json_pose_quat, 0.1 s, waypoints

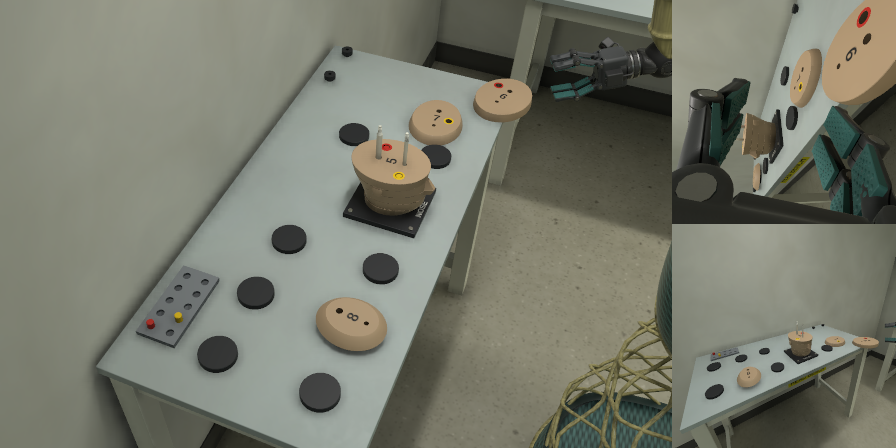R 431 -550 925, 92 33 -22, -22 -2 -97, 71. Base. Camera 483 945 1932, 21 -65 -73, -95 -31 0
{"arm": {"position": [0.431, -0.550, 0.925], "rotation": [0.522, -0.624, 0.468, -0.345], "gripper": 0.071}, "base": [0.000, 0.000, 0.000]}

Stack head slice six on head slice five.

{"arm": {"position": [0.428, -0.549, 0.908], "rotation": [0.520, -0.589, 0.480, -0.390]}}
